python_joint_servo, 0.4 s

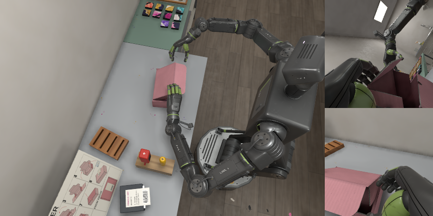R joints 60 51 -54 88 96 -56 21, 553 -176 1009, -19 59 -78, 96 28 -2, 57, tips 15 11 125, 21 83 125, 4 83 126, -13 84 121, -28 86 109. L joints 46 47 -68 99 5 23 31, 506 33 991, 56 -69 -46, 8 60 -79, 66, tips 15 -6 125, 21 -89 125, 4 -86 125, -13 -82 122, -27 -84 109. Torso joints 450. Base. Camera 312 582 2025, 18 -39 -90, -91 -40 -1
right.servo_j([1.046, 0.890, -0.950, 1.532, 1.677, -0.972, 0.360])
right.gripper.move(0.057)
right.move_thumb(0.015, 0.011, 0.125)
right.move_index(0.021, 0.083, 0.125)
right.move_middle(0.004, 0.083, 0.126)
right.move_ring(-0.013, 0.084, 0.121)
right.move_little(-0.028, 0.086, 0.109)
left.servo_j([0.797, 0.825, -1.184, 1.727, 0.094, 0.403, 0.536])
left.gripper.move(0.066)
left.move_thumb(0.015, -0.006, 0.125)
left.move_index(0.021, -0.089, 0.125)
left.move_middle(0.004, -0.086, 0.125)
left.move_ring(-0.013, -0.082, 0.122)
left.move_little(-0.027, -0.084, 0.109)
torso.move(0.450)
base.move(0.000, 0.000, 0.000)

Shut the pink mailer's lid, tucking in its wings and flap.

right.servo_j([1.391, 0.726, -1.178, 1.723, 1.246, -1.314, 0.703])
right.gripper.move(0.059)
right.move_thumb(0.015, 0.010, 0.125)
right.move_index(0.021, 0.084, 0.125)
right.move_middle(0.004, 0.084, 0.125)
left.servo_j([0.795, 0.820, -1.185, 1.718, 0.093, 0.406, 0.534])
left.move_thumb(0.016, -0.005, 0.125)
left.move_index(0.021, -0.086, 0.125)
left.move_ring(-0.013, -0.081, 0.122)
left.move_little(-0.027, -0.084, 0.110)
torso.move(0.452)
